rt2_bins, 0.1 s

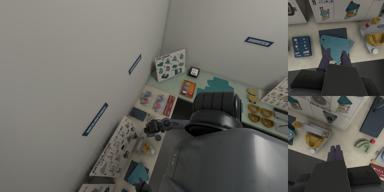R 215 -175 174, 17 10 -98, 52 -85 0, 4. L 128 148 146, 41 -11 -91, -26 -96 0, 32. Base. Camera 188 -58 1018, 21 -43 -88, -90 -43 0

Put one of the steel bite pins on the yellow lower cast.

0 123 145 128 129 129 127 255 128 128 128 128 128 128 169 128 128 128
